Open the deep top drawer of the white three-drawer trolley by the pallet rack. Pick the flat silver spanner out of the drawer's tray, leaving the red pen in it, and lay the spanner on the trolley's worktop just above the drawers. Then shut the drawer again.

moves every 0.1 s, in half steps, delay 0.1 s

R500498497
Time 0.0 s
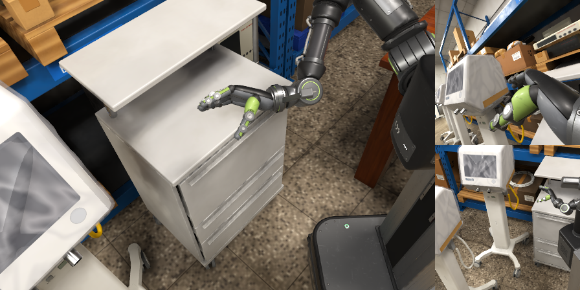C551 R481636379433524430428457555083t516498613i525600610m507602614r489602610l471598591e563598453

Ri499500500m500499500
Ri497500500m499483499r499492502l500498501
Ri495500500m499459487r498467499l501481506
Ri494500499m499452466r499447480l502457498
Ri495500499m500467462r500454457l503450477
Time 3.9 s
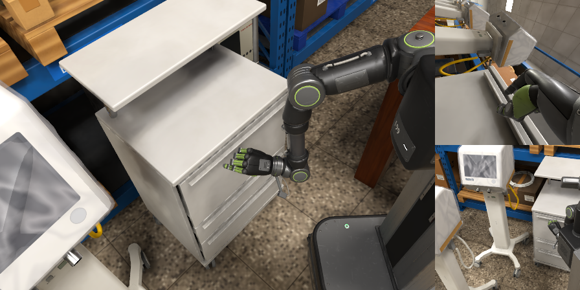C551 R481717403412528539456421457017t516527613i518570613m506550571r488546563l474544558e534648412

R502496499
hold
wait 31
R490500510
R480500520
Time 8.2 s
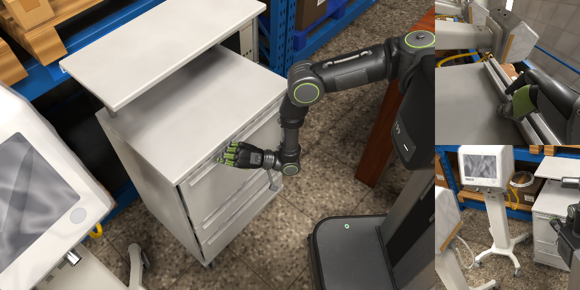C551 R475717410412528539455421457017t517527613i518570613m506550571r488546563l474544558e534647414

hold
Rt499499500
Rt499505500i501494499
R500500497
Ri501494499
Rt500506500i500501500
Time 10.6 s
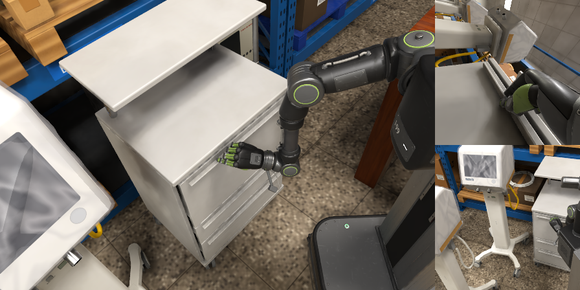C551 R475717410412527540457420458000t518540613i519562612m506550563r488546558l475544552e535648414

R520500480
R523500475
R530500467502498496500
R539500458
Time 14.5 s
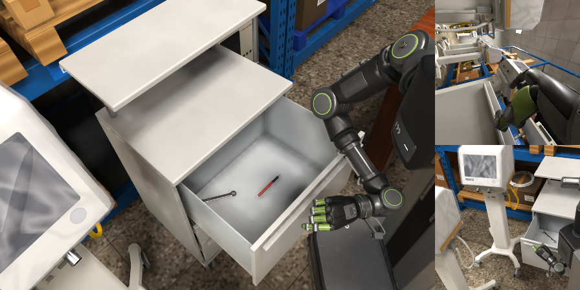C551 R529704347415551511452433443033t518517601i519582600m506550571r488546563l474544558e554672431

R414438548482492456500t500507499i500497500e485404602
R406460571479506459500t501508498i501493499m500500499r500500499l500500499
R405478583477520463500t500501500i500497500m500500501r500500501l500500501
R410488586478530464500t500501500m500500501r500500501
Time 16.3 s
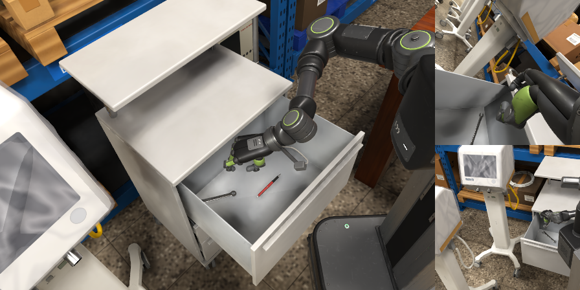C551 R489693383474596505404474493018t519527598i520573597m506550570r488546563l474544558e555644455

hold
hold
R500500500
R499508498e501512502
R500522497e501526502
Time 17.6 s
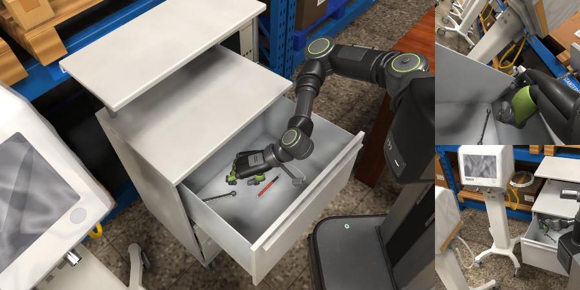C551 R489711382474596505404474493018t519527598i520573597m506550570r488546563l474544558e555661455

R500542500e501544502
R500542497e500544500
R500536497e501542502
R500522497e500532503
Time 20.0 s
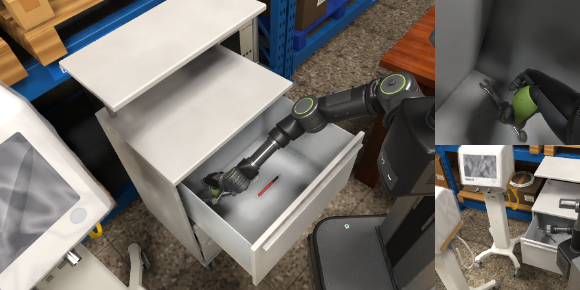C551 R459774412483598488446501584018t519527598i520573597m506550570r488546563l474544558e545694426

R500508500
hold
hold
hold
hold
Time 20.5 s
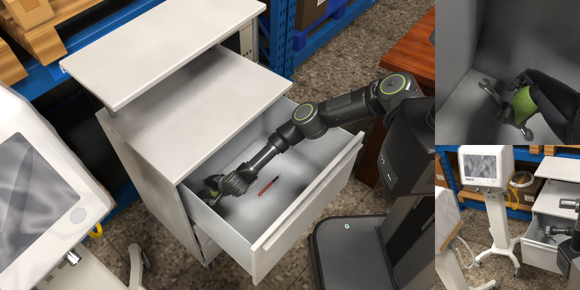C551 R459775412482598489449500586018t519527598i520573597m506550570r488546563l474544558e544694424

hold
R502496499
hold
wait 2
R499522498
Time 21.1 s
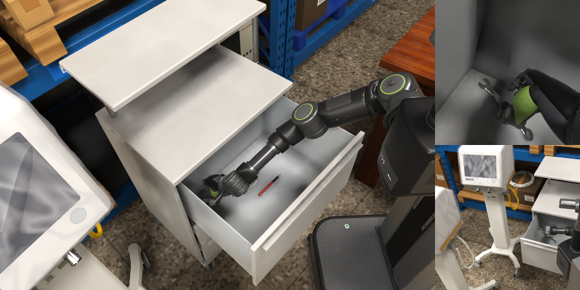C551 R459775412482598489449500586018t519527598i520573597m506550570r488546563l474544558e544694424

R497544500
R502548499
R500534500502502499500
R500518500
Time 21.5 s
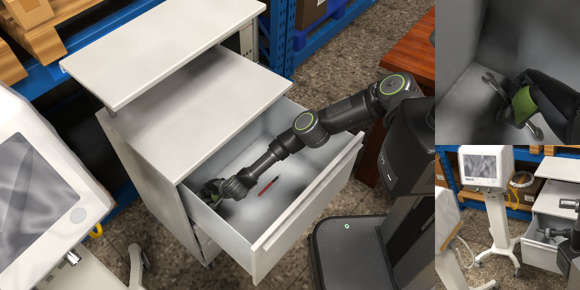C551 R458782412482598489449500586018t519527598i520573597m506550570r488546563l474544558e544696417

R500506497500500500500
hold
hold
R503502500t500502501i500497500
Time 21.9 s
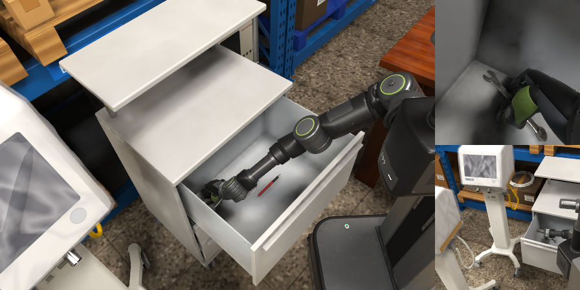C551 R458783412482598489449500586017t519528597i520573597m506550570r488546563l474544558e544697412

Rt500504501i501495500
hold
Ri501495500
Rt500502500i501495499
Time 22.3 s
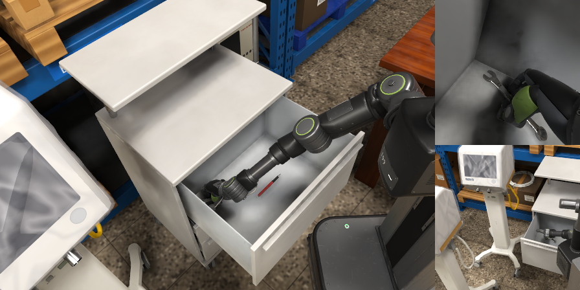C551 R458783411482598489449501586012t519531597i521569597m506550570r488546563l474544558e544697412

Rt499502500i500495499
Rt499502501i500495499
R503502500t499503501i500495499
Rt500503501i501496499
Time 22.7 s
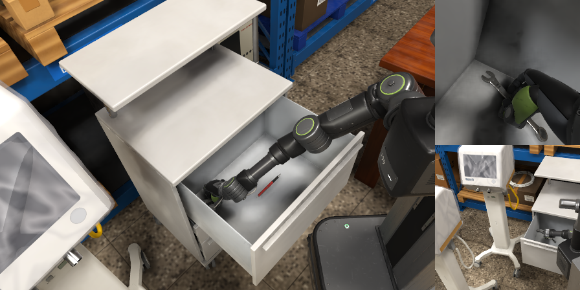C551 R458783411482598489449500586007t519533596i521563597m506550570r488546563l474544558e544697412

Rt500499501i500499500
Rt500501499i500498499m500500499r500500499
Rt500502499i500497498m500500497r500500497l500500498
Rt500504499i501496498
Rm500500497l501500498
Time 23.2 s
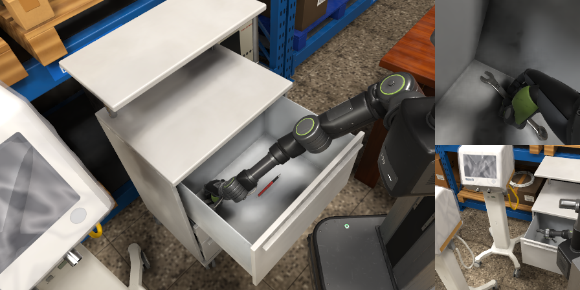C551 R458784412482598489449500586006t519534596i521562597m506550569r488546562l474544557e544697412

Rm500500497r500500498l501500498
Rr500500498
Rm500500497r500500498l500500498
hold
R503498500
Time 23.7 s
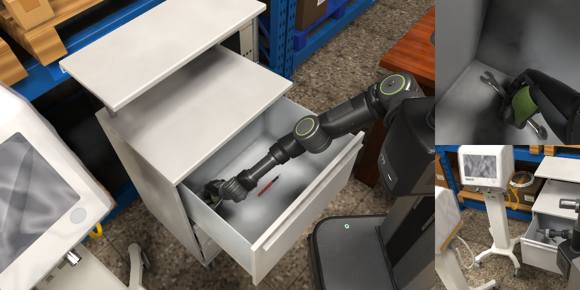C551 R458784412482598489449500586005t519534596i522562597m506550564r488546559l475544554e544697412

R504490502m500500498r500501498l500500499
R507478502502498499500
R511464502t500502500m500500499l500501499
R523444497501494494500i500498499m500500502r500500501l500501500e512488579
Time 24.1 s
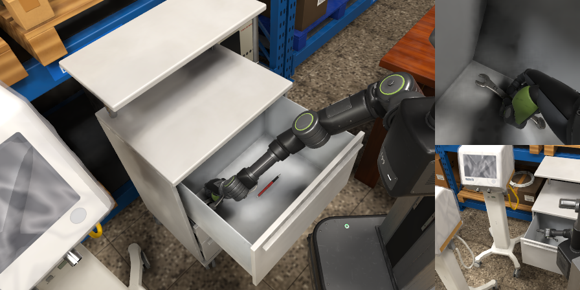C551 R459781412483598490449500586004t519535597i522561596m506550562r488547557l475544553e544696417

R540420493504492489500l500500501e519480591
R553402487506488485500
R560396480505484484500t500504498i500498499m500500501
R560396477505482484500t501504498i501497499
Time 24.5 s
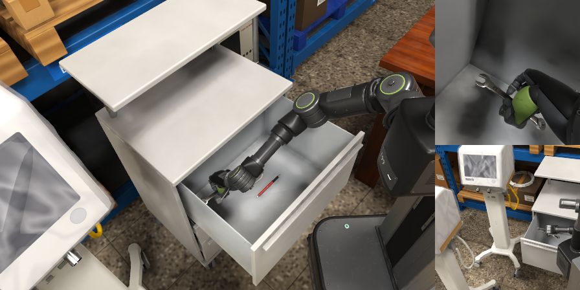C551 R468765410490599492443501582004t518535597i522560596m506550564r488547558l474544553e547692434

R558396474508482484500t501505498
R553392470508482487500m500500499r500501499l500501499e508466537
R547390469507482490500t501505497i500496498e506468528
R539386473508480494500m500500498e504466525
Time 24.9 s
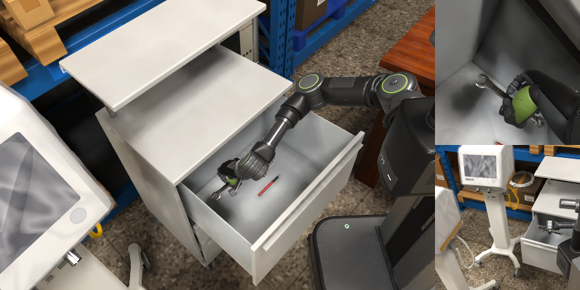C551 R479744406500600496434503575003t519535598i522561596m506550564r488547558l474545553e549684445

R533384475508480497500l500500499e500462520
R524382479506480498500e499460518
R516380485504478502500e501458517
R504378499501476504500e507456522
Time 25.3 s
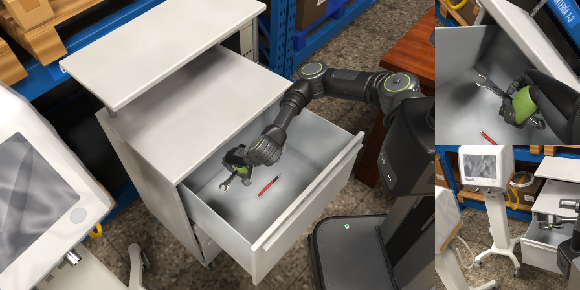C551 R485721402501600501424501565004t519535598i522560596m506550563r488548557l474545552e550677449

R491382517499476506500e516458528
R473398543496478508500e527462532
R457424565493478508500e539470538
R445454587489480506500e547482539
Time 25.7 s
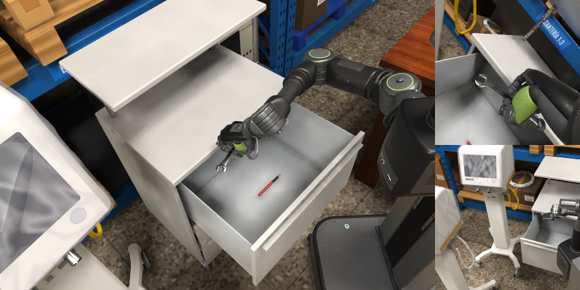C551 R482700407496600499415498552004t519535598i522560596m506550563r488548557l474545552e553669455

R443480596486482505500
R447504596485484507500
R456522584485484507500
R470530563486486505500
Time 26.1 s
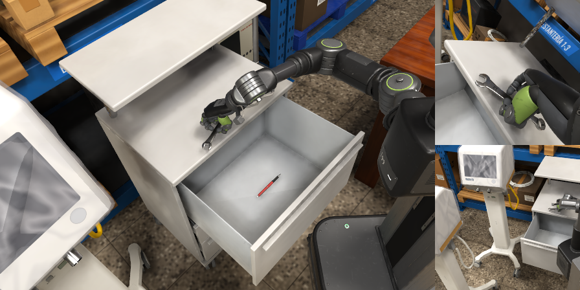C551 R470697425494599489409499541004t519535598i522560596m506550563r488548557l474545552e562666462

R482530539488490504500
R493522520491494502500
R499512508t501506496i500497499r500500499
hold
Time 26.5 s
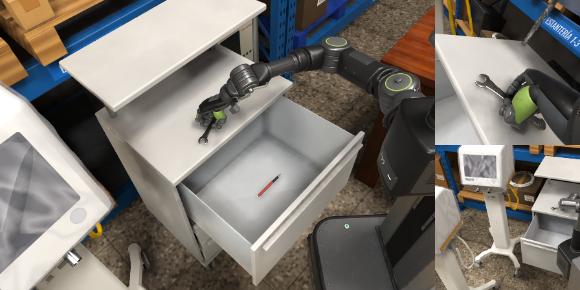C551 R467702433493598481406500534004t519535598i522560596m506550563r488548557l474545552e566666464

hold
hold
R500500497t500503499i500498499
Rt500500501i500499500
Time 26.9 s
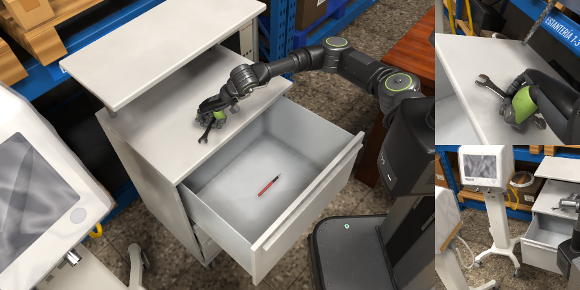C551 R467703433493598481406500535003t519536597i522561597m506550563r488548556l474545552e567666464

R500498497t500499500i500501500
R502494499t500498500i500502500
R502484499t500497500i499503500
R504474492501498502500t500495500i499506501m500500502r500500501l500500501
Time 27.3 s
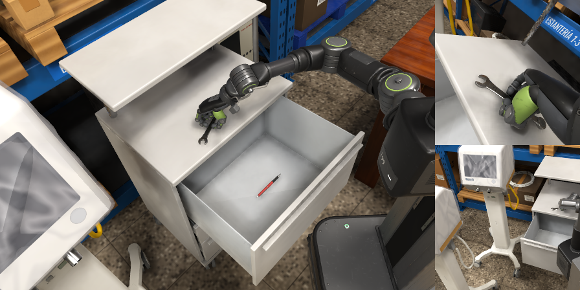C551 R467702433493598481406500535006t518534597i521563597m506550563r488548556l474545552e566666464

R513466468502494503500t500491501i498511501m500500505r500500503l500499503
R527464439506488505500t500487501i498515500
R542466410508484507500t499484506i498517502m500500505r500499505e504500502
R550472394508480507500t498484511i497517508m500500504r500499505l500500504e500504500
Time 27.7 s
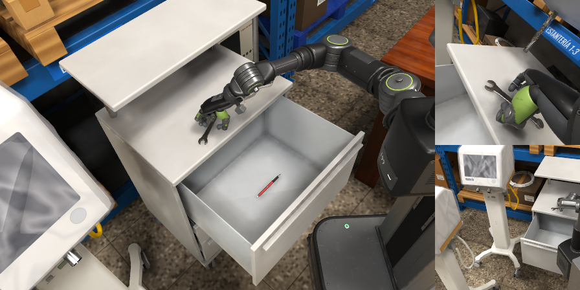C551 R471695423491598484404496528026t518521599i519578598m506550568r488547560l474544555e567665465

R556480385506476505500t498482514i497516512
R557486384505476506500t499483510i499513509
R559492382505476506500t500488505i500509503l500500501
R558496385505478506500i501505499
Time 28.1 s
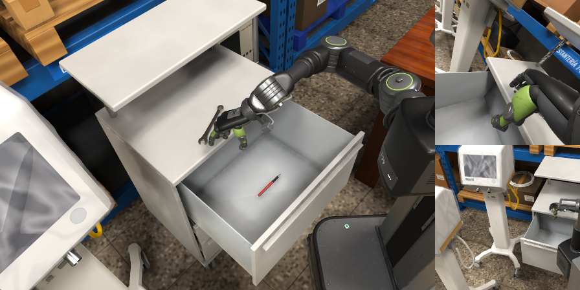C551 R481692403489598486401491514054t516503613i517596610m506550570r488547563l474544558e565665464

R558500385504478505500t500497500e462514476
R558504385502478506500e457520470
R561508386502478506500e451520459
R562512387502478506500t500499500e448516452
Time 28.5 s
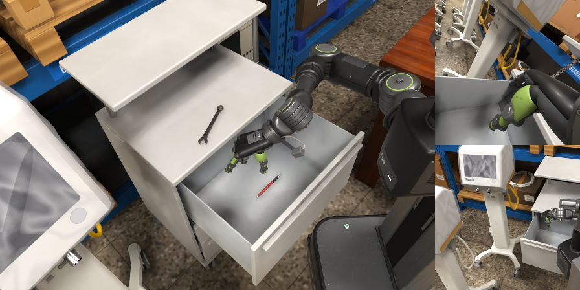C551 R494693380486598487401486498058t516499613i517597610m506550570r488547563l474544558e558668459

R565516388502480506500e445518444
R565522390502480506500e446522438
R566530392500482507500e448524429
R566540395502482509500e453526425
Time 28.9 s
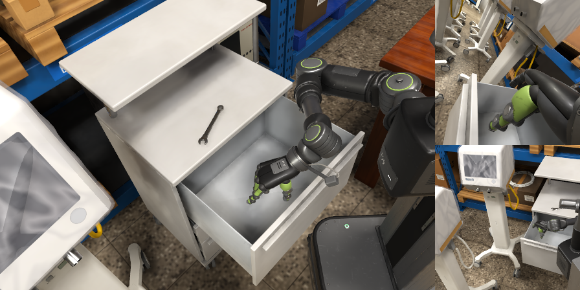C551 R507696358484598486403482484059t516498613i517597610m506550570r488547563l474544558e547672448

R567552404502484513500e462532423
R568566411503486518500e469536420
R561582428505488519500e483540428
R552592446506490521500e492540440
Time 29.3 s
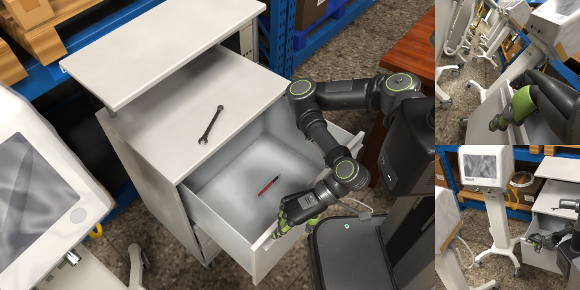C551 R520708339475596486407472474059t516498613i517597610m506550570r488547563l474544558e539678432

R531588471505492516500e502532466
R511576494503494510500e507522492
R487554520e511508522
R468534537501498502500e513494543
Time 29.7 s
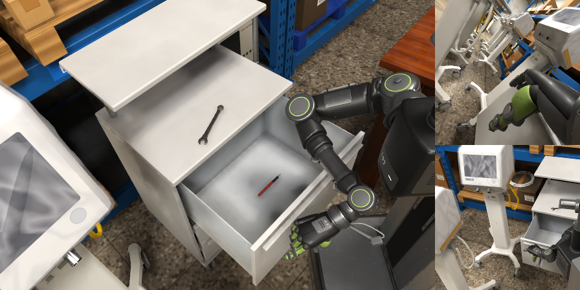C551 R525725334466593487412464469059t516498613i517597610m506550570r488547563l474544558e539684424

R460514546501500502500
R452508552501504502500
R444500558498506501500
R435500567498508501500
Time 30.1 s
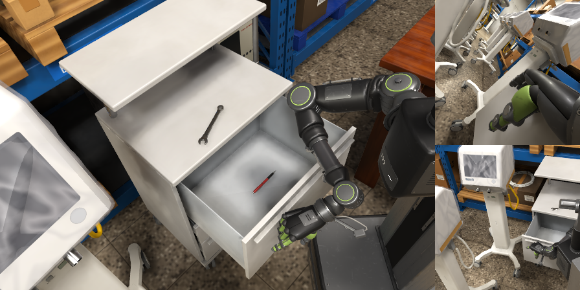C551 R516728345465593488412463469059t516498613i517597610m506550570r488547563l475544558e542681435

R427498578498510501500l499500501e534474567
R421498585498510501500e538474567
R418498587497510502500e539472561
R418498587498510504500e537474552
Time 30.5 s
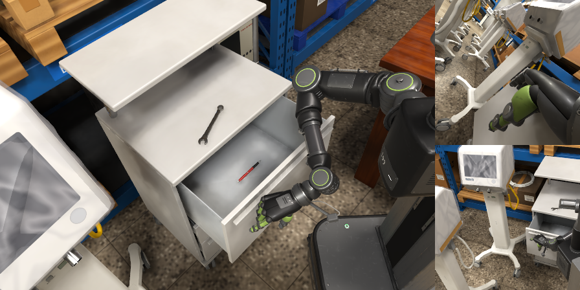C551 R503728358463592490411462474059t516498613i517597610m506550570r488547563l475544558e546677445

R418498587500510503500l499500500e535478543
R419498589500510503500
R420498586498510504500
R425498583498510504500l499500500
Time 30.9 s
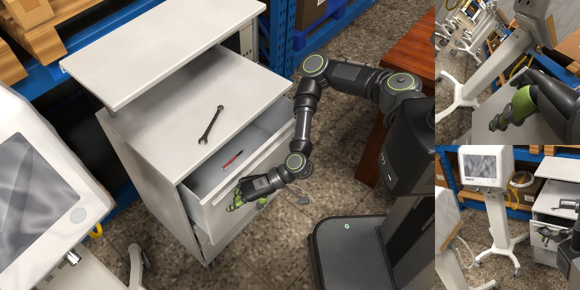C551 R485729376460591492411459480059t516498613i517598610m506550570r488547564l474544558e554671455

R436498568498508501500
R448496554498506501500l499500500
R460496543498506501500
R467496535l499500501
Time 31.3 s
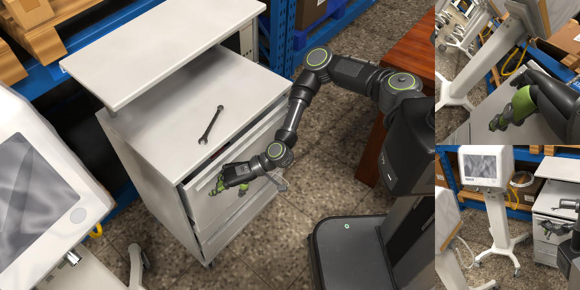C551 R475729387459591493410459484060t516498613i517598610m506550570r488547564l474544558e555669457

R479496521500504503500
hold
hold
Rl501500499
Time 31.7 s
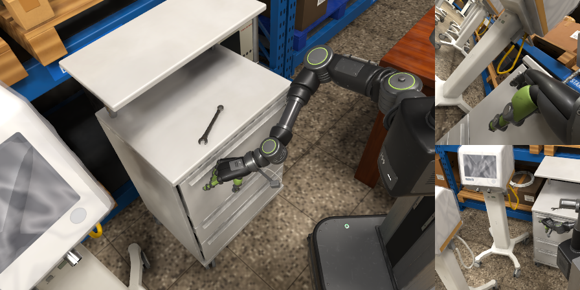C551 R471728391458590494411457486060t516498613i517598610m506550570r488547564l473544559e556669457

R502498499
R503496498
R518486484
R536474465e502498503
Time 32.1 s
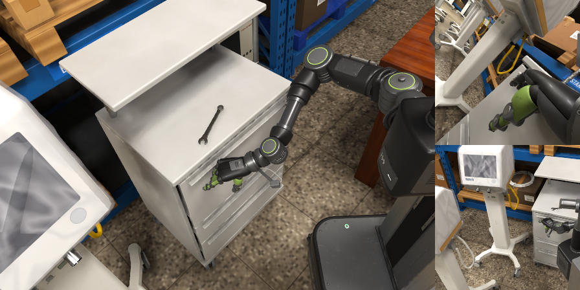C551 R472728390458590494411457486060t516498613i517598610m506550570r488547564l474544558e556669457

R551464451e501500502
R554460449
R548464454
R536472465
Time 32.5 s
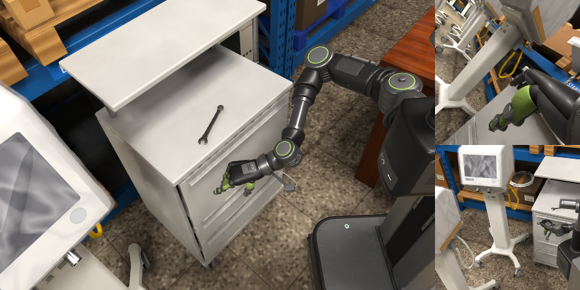C551 R483720381458590494411457486060t516498613i517598610m506550570r488547564l474544558e555668457

R521484479
hold
hold
R500500497
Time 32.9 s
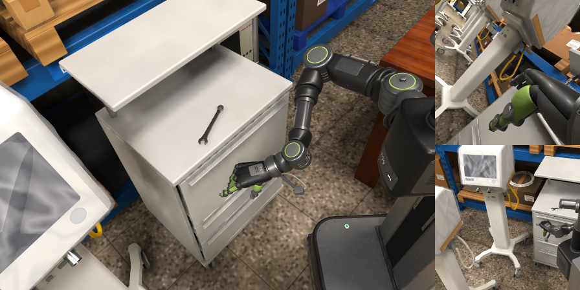C551 R485718378458590494411457486060t516498613i517598610m506550570r488547564l474544558e555668457

hold
hold
hold
hold
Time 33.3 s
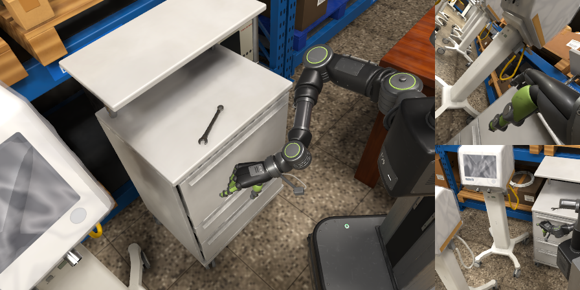C551 R485718378458590494411457486060t516498613i517598610m506550570r488547564l474544558e555668457

hold
hold
hold
hold
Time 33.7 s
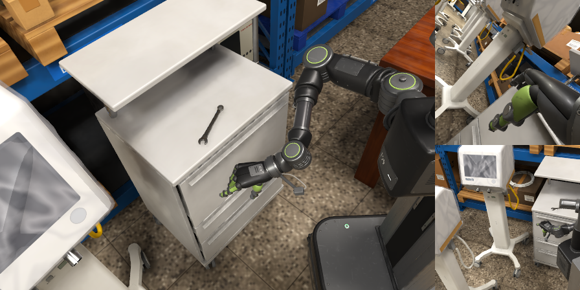C551 R485718378458590494411457486060t516498613i517598610m506550570r488547564l474544558e555668457

done
